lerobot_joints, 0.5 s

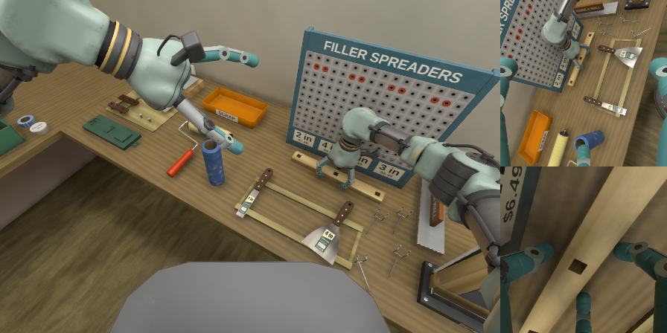R joints 63 31 -80 57 99 -88 -94, 593 -291 22, 1 0 -100, -82 57 0, 73, tips 0 -45 146, 38 22 147, -38 22 146. L joints 78 41 -48 128 -114 90 -111, 423 38 440, 22 -71 -67, -97 -20 -10, 142, tips 0 82 147, 71 -41 147, -71 -41 147. Torso joints 462. Base. Head 0 52. Camera 103 0 691, 62 0 -79, 0 -100 0
{"right_j1.pos": 63.5, "right_j2.pos": 31.2, "right_j3.pos": -80.0, "right_j4.pos": 56.6, "right_j5.pos": 98.7, "right_j6.pos": -87.6, "right_j7.pos": -93.9, "right_grip.pos": 51, "right_thumb_x.pos": 0.0, "right_thumb_y.pos": -44.6, "right_thumb_z.pos": 146.2, "right_index_x.pos": 38.2, "right_index_y.pos": 22.4, "right_index_z.pos": 146.5, "right_middle_x.pos": -38.4, "right_middle_y.pos": 22.1, "right_middle_z.pos": 146.4, "left_j1.pos": 78.2, "left_j2.pos": 40.6, "left_j3.pos": -48.4, "left_j4.pos": 128.1, "left_j5.pos": -113.6, "left_j6.pos": 89.5, "left_j7.pos": -110.9, "left_grip.pos": 100, "left_thumb_x.pos": 0.0, "left_thumb_y.pos": 82.0, "left_thumb_z.pos": 146.6, "left_index_x.pos": 71.1, "left_index_y.pos": -41.0, "left_index_z.pos": 146.5, "left_middle_x.pos": -71.1, "left_middle_y.pos": -41.0, "left_middle_z.pos": 146.5, "t1.pos": 462.0, "forward.pos": 0.0, "left.pos": 0.0, "turn_left.pos": 0.0, "pan.pos": 0.0, "tilt.pos": 51.5}

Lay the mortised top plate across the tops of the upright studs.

{"right_j1.pos": 63.2, "right_j2.pos": 31.0, "right_j3.pos": -79.9, "right_j4.pos": 56.0, "right_j5.pos": 98.4, "right_j6.pos": -87.1, "right_j7.pos": -94.4, "right_grip.pos": 35, "right_thumb_x.pos": 0.0, "right_thumb_y.pos": -32.6, "right_thumb_z.pos": 146.2, "right_index_x.pos": 28.4, "right_index_y.pos": 16.1, "right_index_z.pos": 146.5, "right_middle_x.pos": -28.5, "right_middle_y.pos": 16.1, "right_middle_z.pos": 146.4, "left_j1.pos": 78.2, "left_j2.pos": 40.6, "left_j3.pos": -48.5, "left_j4.pos": 128.1, "left_j5.pos": -113.6, "left_j6.pos": 89.5, "left_j7.pos": -110.9, "left_grip.pos": 100, "left_thumb_x.pos": 0.0, "left_thumb_y.pos": 82.0, "left_thumb_z.pos": 146.6, "left_index_x.pos": 71.1, "left_index_y.pos": -41.0, "left_index_z.pos": 146.5, "left_middle_x.pos": -71.1, "left_middle_y.pos": -41.1, "left_middle_z.pos": 146.5, "t1.pos": 462.0, "forward.pos": -0.2, "left.pos": 0.0, "turn_left.pos": 0.0, "pan.pos": -0.1, "tilt.pos": 51.5}
